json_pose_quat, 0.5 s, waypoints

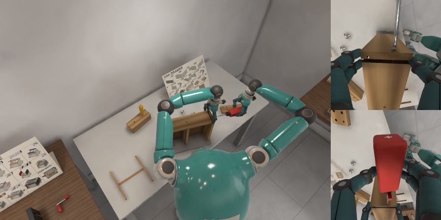R 428 -285 274, -3 25 -97, -98 -19 -2, 35, tips 0 -22 142, 12 30 147, -12 29 147. L 411 -103 279, 0 1 -100, -99 -13 0, 86, tips 0 52 145, 12 -51 146, -12 -50 147. Base. Camera -337 269 1403, 60 -7 -80, -13 -99 -2
{"right": {"position": [0.428, -0.285, 0.274], "rotation": [0.086, -0.767, 0.629, 0.091], "gripper": 0.035, "thumb": [0.000, -0.022, 0.142], "index": [0.012, 0.030, 0.147], "middle": [-0.012, 0.029, 0.147]}, "left": {"position": [0.411, -0.103, 0.279], "rotation": [0.003, -0.753, 0.658, 0.004], "gripper": 0.086, "thumb": [0.000, 0.052, 0.145], "index": [0.012, -0.051, 0.146], "middle": [-0.012, -0.050, 0.147]}, "base": [0.000, 0.000, 0.000]}

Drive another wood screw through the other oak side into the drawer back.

{"right": {"position": [0.426, -0.273, 0.275], "rotation": [0.089, -0.766, 0.630, 0.093], "gripper": 0.020, "thumb": [0.000, 0.015, 0.121], "index": [0.012, -0.010, 0.130], "middle": [-0.012, -0.010, 0.130]}, "left": {"position": [0.411, -0.107, 0.280], "rotation": [0.002, -0.754, 0.657, 0.002], "gripper": 0.071, "thumb": [0.000, 0.002, 0.132], "index": [0.012, -0.009, 0.139], "middle": [-0.012, -0.009, 0.139]}}
